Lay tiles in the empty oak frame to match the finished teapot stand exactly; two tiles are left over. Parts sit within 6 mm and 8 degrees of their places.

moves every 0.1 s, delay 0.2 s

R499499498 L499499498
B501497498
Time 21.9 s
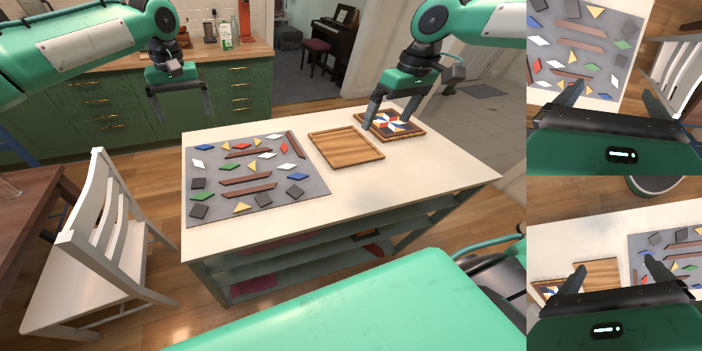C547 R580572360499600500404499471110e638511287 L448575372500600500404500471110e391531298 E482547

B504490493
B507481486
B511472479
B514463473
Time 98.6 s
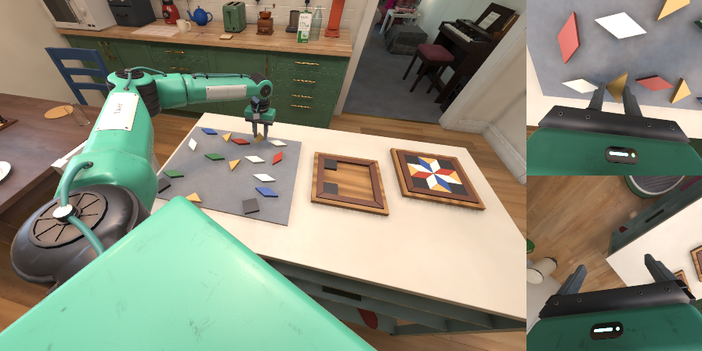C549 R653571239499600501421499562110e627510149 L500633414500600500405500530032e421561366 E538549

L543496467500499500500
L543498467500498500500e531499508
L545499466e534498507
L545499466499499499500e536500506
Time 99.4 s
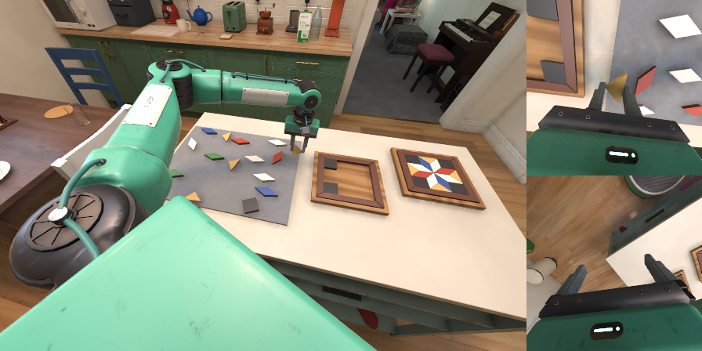C549 R653571239499600500421499562110e627510149 L537629387500600499404500526032e446558371 E538549

L537506472
L530509477500499499500
L523511482500499499500
L515512488
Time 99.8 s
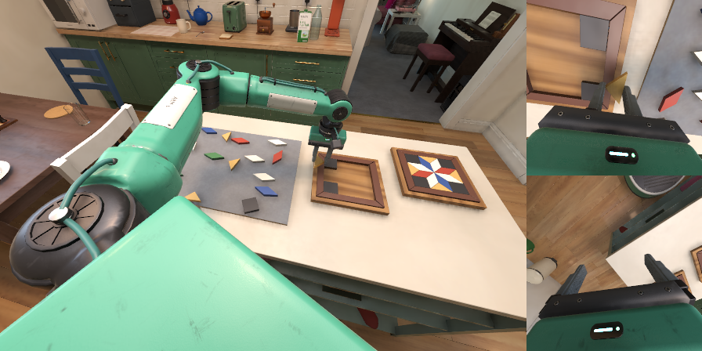C549 R653570239499600501421499562110e626510149 L555630374500600499403500524032e462559371 E538549

L508510493
L502506497500499500500
hold
L499499500
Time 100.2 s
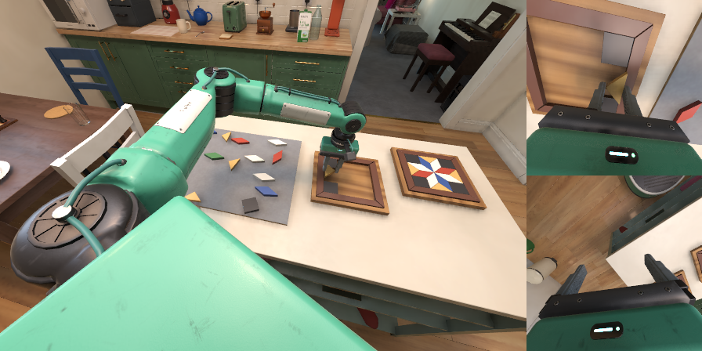C549 R653570239499600501421499562110e626510149 L562635368500600499403501523032e470562370 E538549

hold
hold
hold
L498499500
hold
L498499500
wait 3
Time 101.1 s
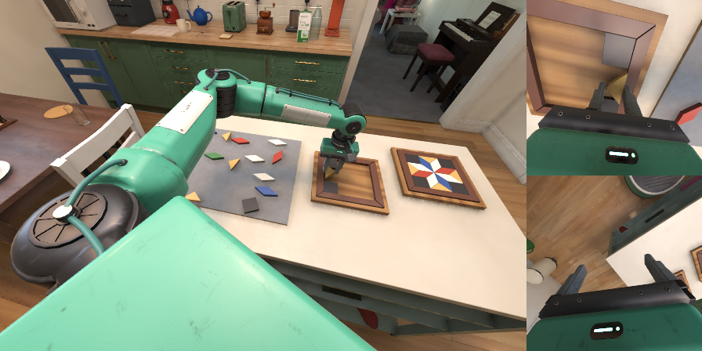C549 R653570239499600501421499562110e626510149 L562636368500600499403500522032e470562370 E538549

L498501500
L498502500
L499503500
L499504500
L499505500
L498505500
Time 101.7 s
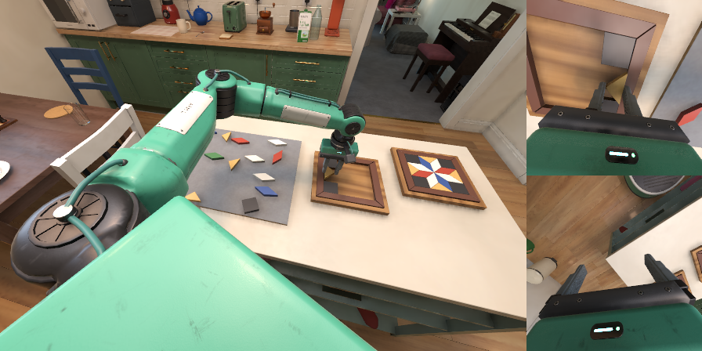C549 R653570239499600501421499562110e626510149 L562637368500600499403500522032e470563370 E538549

L498503499
hold
hold
L498499500
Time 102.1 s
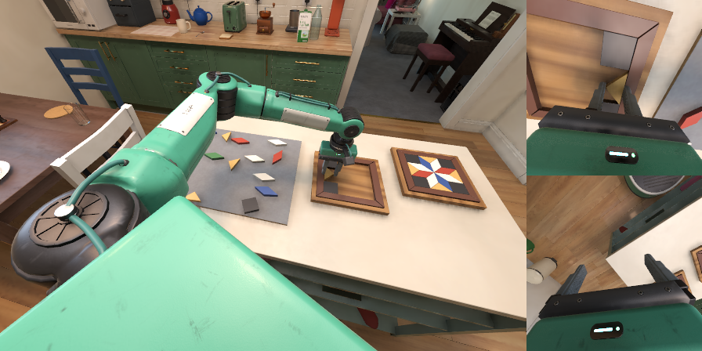C549 R653570239499600501421499562110e626510149 L562639368500600499403500522032e470564369 E538549

L497499500
L497499500
L498499500500500499510
L498499500500500499507
